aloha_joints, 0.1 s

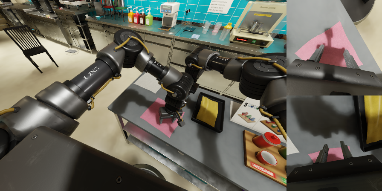R joints 97 -3 -117 53 -72 21 -14, 635 -74 80, 0 0 -100, -31 -95 0, 40. L joints 99 -4 -113 101 -65 5 40, 432 -10 46, -1 0 -100, -44 90 0, 64. Torso joints 778. Base. Head 20 49. Camera 124 27 592, 62 23 -75, 34 -94 0
[1.724, -0.073, -1.981, 1.763, -1.129, 0.079, 0.701, 0.58, 1.694, -0.046, -2.036, 0.933, -1.258, 0.368, -0.245, 0.36, 0.778, 0.000, 0.000, 0.000, 0.349, 0.852]

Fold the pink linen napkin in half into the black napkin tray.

[1.734, -0.052, -1.998, 1.805, -1.112, 0.068, 0.568, 0.53, 1.673, -0.059, -1.998, 0.977, -1.261, 0.319, -0.190, 0.36, 0.781, 0.000, 0.000, 0.000, 0.349, 0.851]
